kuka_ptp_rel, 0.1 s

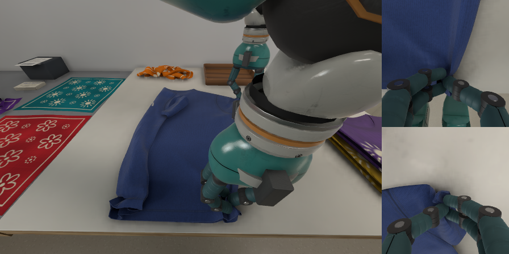R joints 86 34 -88 56 -85 74 -18, 576 -160 835, -2 -3 -100, -56 -83 3, 0, tips 0 -4 142, 12 5 145, -12 7 145. L joints 91 17 -92 108 -102 75 16, 273 -61 828, 1 3 -100, -8 -100 -3, 0, tips 0 5 142, 12 -7 144, -12 -5 144. Torso joints 486. Base. Head 0 42. Camera 192 0 1049, 74 0 -67, 0 -100 0

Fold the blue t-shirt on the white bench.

R: PTP_REL {A1 0.43, A2 0.35, A3 -0.02, A4 1.00, A5 -0.31, A6 0.03, A7 -0.08}
L: PTP_REL {A1 -0.20, A2 0.80, A3 0.25, A4 0.97, A5 -0.56, A6 -0.66, A7 0.21}
